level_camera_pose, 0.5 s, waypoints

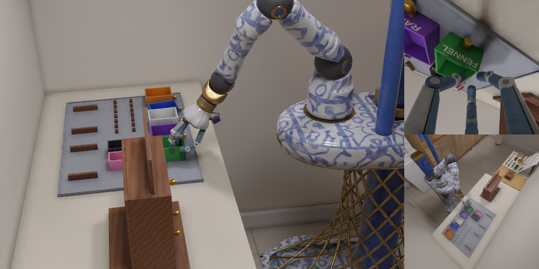R -103 996 1663, -57 82 -8, 14 1 -99, 24, tips 0 -20 146, 17 10 146, -17 10 147. Base. Camera 1871, -1 50 86, 100 3 0
R474749666443582492514501401024t500500500i500500500m500500500 B500500500

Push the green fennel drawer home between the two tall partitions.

R474753666443582492514500401009t500507500i493496500m509495499
